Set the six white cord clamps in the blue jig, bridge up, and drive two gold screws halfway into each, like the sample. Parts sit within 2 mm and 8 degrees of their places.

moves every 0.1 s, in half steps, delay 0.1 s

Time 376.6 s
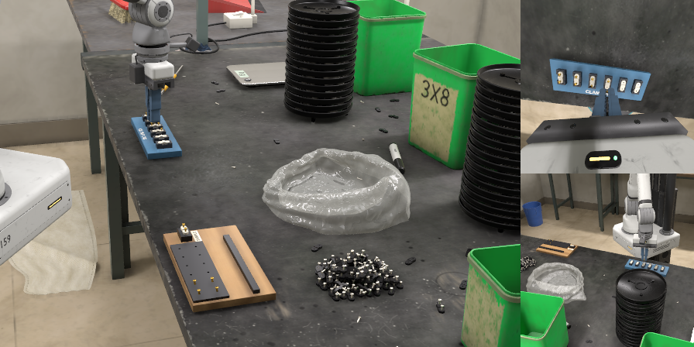C524 R450640629500600500552500415004e401518583

R500510500
R502508501
R500508500
R500506500
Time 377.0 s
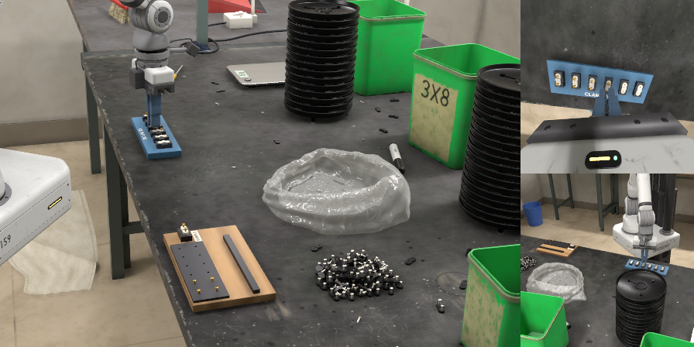C524 R450642629500600500552500415004e402518584

hold
R500502500
R500502500
R500504500
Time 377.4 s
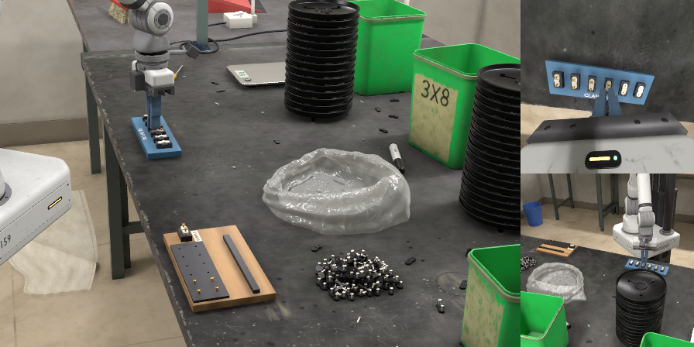C524 R450643629500600500552500415004e402518584

hold
hold
R500504500500546500500
R500504500500594500500
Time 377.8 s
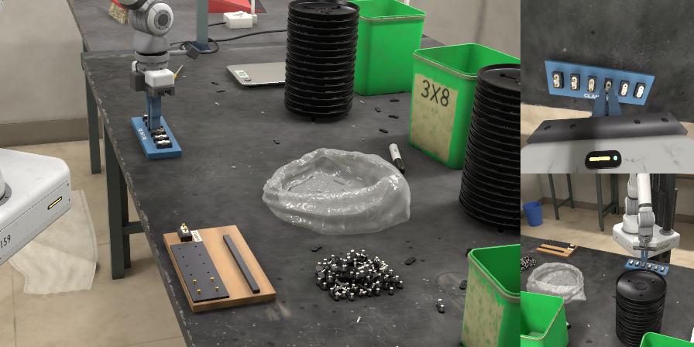C524 R450643629500600500549500413004e403518584

R500504500500614500500
R500504500500614500500
R500504500500614500500
R500504500498616499500
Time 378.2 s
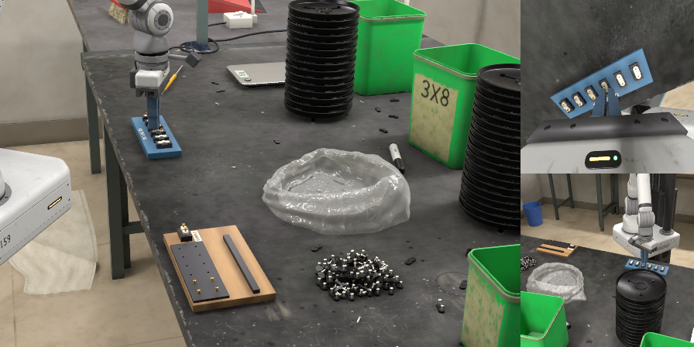C524 R450643629500600500471500404004e403518584

R500504500498616499500
R500504500500616500500
R500504500500616500500
R500504500500616500500
